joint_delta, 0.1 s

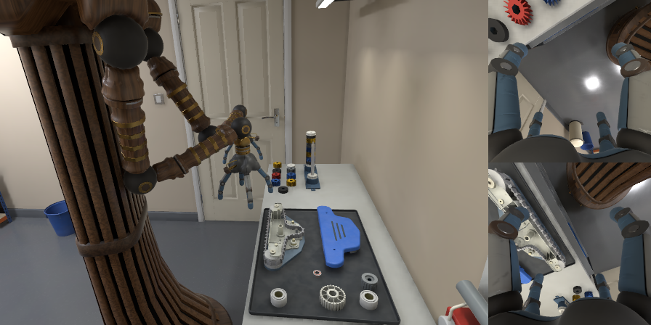R joints 52 -19 -78 115 -20 -110 -72, 409 28 195, 0 0 -100, 0 100 0, 194, tips 0 -107 179, 107 0 179, 0 107 179, -107 0 179. L joints -27 28 88 98 -29 -98 24, 481 552 144, 0 0 -100, 0 -100 0, 195, tips 0 110 179, 110 0 179, 0 -110 179, -110 0 179. Torso joints 621. Base. Camera 252 -1084 775, 13 92 -37, 98 -17 -6

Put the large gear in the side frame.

R499512532505515500485480t500510500i489500500m500489500r511500500 L499500500500500500500500 B500500500
